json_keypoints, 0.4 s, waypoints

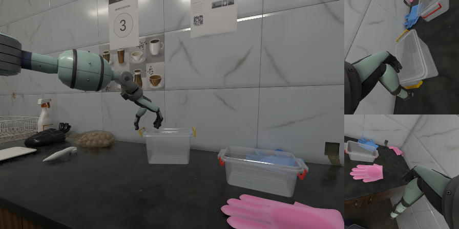R 445 73 1152, 0 0 -100, 100 0 0, 96, tips 15 -12 123, 21 106 124, 4 106 125, -13 107 122. L 463 729 1004, -1 37 -93, -100 5 3, 69, tips 23 1 123, 18 -86 124, 4 -79 125, -12 -80 122. Camera 298 60 1117, 38 92 -9, 93 -38 -1
{"right": {"points": [444.2, 72.9, 1272.2, 386.5, 73.1, 1152.1, 502.5, 73.0, 1152.3], "thumb": [14.9, -12.0, 123.1], "index": [21.1, 105.6, 124.2], "middle": [3.9, 106.3, 125.3], "ring": [-12.6, 106.7, 121.6]}, "left": {"points": [464.0, 684.6, 1115.4, 418.5, 731.3, 1005.3, 507.1, 726.5, 1002.4], "thumb": [22.6, 1.2, 122.5], "index": [17.7, -86.0, 124.2], "middle": [4.1, -79.3, 125.5], "ring": [-12.0, -79.9, 121.7]}}

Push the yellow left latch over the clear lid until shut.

{"right": {"points": [444.4, 72.5, 1271.6, 386.7, 72.8, 1151.4, 502.7, 72.7, 1151.7]}, "left": {"points": [467.4, 689.3, 1095.9, 420.6, 735.4, 988.0, 499.3, 731.6, 981.2], "thumb": [12.7, -8.2, 124.7], "index": [20.5, -85.1, 125.2], "middle": [4.2, -79.9, 125.7], "ring": [-12.0, -80.1, 121.7]}}
